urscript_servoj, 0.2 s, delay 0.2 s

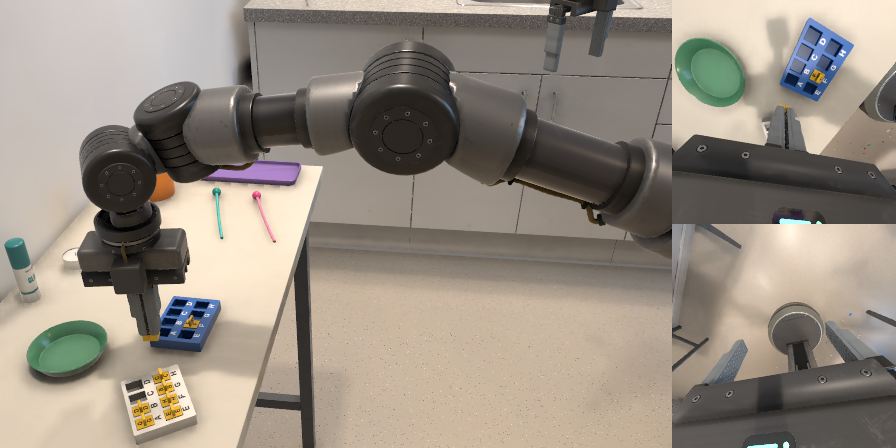R joints 152 -7 -125 85 -49 65 -173, 456 16 258, 0 0 -100, 0 -100 0, 110. L joints -56 137 -13 43 -32 69 71, 504 747 62, 0 0 -100, -58 -82 0, 2. Torso joints 528. Camera -106 934 572, 67 -52 -53, -62 -79 -1
servoj([2.6596, -0.1307, -2.1784, 1.4774, -0.8536, 1.1390, -3.0153]) # right
rq_move(0) # right
servoj([-0.9748, 2.3913, -0.2305, 0.7466, -0.5518, 1.2046, 1.2437]) # left
rq_move(251) # left
set_torso([0.528])

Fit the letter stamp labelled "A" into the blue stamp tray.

servoj([-1.0154, 2.4262, -0.2049, 0.7467, -0.4746, 1.2046, 1.1724]) # left
rq_move(255) # left
